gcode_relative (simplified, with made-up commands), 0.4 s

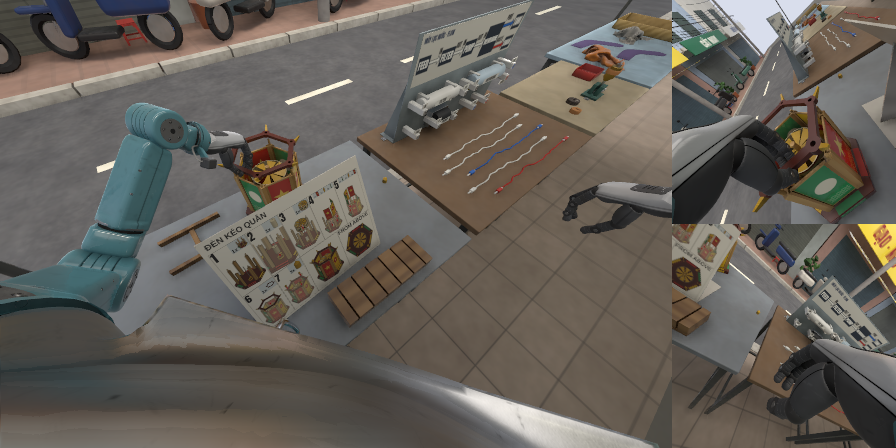R 520 -430 238, 3 -1 -100, 81 59 2, 21, tips 15 29 124, 24 65 125, 6 65 125. L 489 383 226, 6 1 -100, -98 20 -6, 8, tips 15 -35 124, 24 -58 125, 8 -58 126. Base. Head 15 56. Camera 108 19 647, 54 15 -83, 26 -97 0

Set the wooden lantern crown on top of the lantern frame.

T1 G91 G1 X0.0 Y0.0 Z0.0 A0.0 B0.0 C0.0 S22.0
T2 G91 G1 X0.3 Y0.6 Z-11.5 A0.0 B0.0 C0.0 S0.0
